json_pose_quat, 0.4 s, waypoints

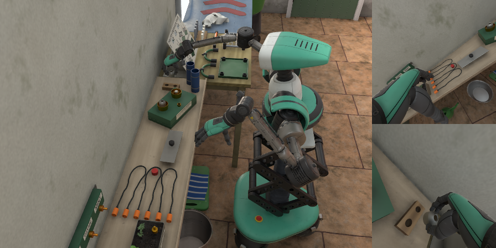R 669 -361 102, 1 -21 -98, 100 5 0, 31, tips 15 22 124, 24 67 125, 7 69 125, -10 42 57, -22 42 51. L 350 429 335, 0 0 -100, -100 1 0, 96, tips 15 12 123, 21 -106 124, 4 -106 125, -13 -107 122, -28 -104 102. Base. Camera 289 1436 1316, 12 -74 -66, -99 -15 -2
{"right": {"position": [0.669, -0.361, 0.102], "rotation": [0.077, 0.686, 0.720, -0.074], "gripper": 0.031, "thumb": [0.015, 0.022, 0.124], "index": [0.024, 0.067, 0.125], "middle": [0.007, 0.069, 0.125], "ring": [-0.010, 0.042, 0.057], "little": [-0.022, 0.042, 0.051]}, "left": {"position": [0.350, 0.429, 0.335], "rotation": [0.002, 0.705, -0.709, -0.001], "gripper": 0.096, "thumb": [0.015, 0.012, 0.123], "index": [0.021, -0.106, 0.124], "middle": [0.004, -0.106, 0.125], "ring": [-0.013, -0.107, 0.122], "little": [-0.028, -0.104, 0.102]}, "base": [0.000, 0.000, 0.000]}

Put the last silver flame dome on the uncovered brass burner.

{"right": {"position": [0.640, -0.277, 0.134], "rotation": [0.079, 0.690, 0.715, -0.077], "gripper": 0.015, "thumb": [0.016, 0.036, 0.121], "index": [0.023, 0.062, 0.124], "middle": [0.006, 0.062, 0.122], "ring": [-0.010, 0.043, 0.056], "little": [-0.021, 0.041, 0.052]}, "left": {"position": [0.351, 0.429, 0.335]}, "base": [0.000, 0.000, -0.001]}
